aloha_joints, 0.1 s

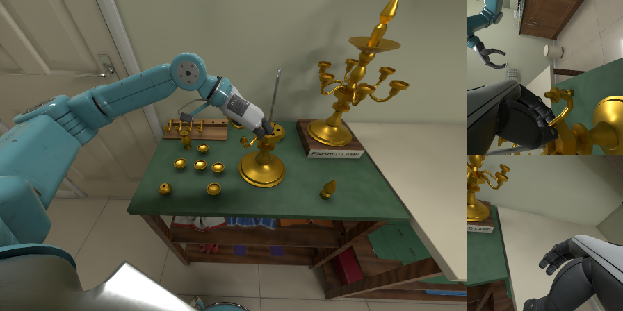R joints 126 76 -83 127 80 -95 75, 455 -332 295, 5 12 -99, 91 -41 0, 52, tips 15 13 124, 24 80 125, 6 80 125. L joints 83 54 -62 111 100 -54 -68, 534 130 198, 57 -22 -79, 29 96 -6, 3, tips 15 -38 124, 24 -55 126, 6 -56 125. Torso joints 234. Base. Camera 172 34 488, 63 30 -72, 43 -90 0
[1.442, 0.939, -1.080, 1.931, 1.746, -0.949, -1.189, 0.03, 0.015, -0.038, 0.124, 0.024, -0.055, 0.126, 0.006, -0.056, 0.125, 2.201, 1.322, -1.449, 2.220, 1.392, -1.658, 1.311, 0.55, 0.015, 0.013, 0.124, 0.024, 0.080, 0.125, 0.006, 0.080, 0.125, 0.234, 0.000, 0.000, 0.000]

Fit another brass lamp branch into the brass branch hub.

[1.423, 0.903, -1.033, 1.798, 1.929, -1.076, -1.473, 0.00, 0.016, -0.050, 0.120, 0.023, -0.048, 0.122, 0.006, -0.049, 0.122, 2.202, 1.322, -1.449, 2.221, 1.392, -1.659, 1.312, 0.54, 0.015, 0.013, 0.124, 0.024, 0.081, 0.125, 0.006, 0.080, 0.125, 0.234, 0.000, 0.000, 0.000]
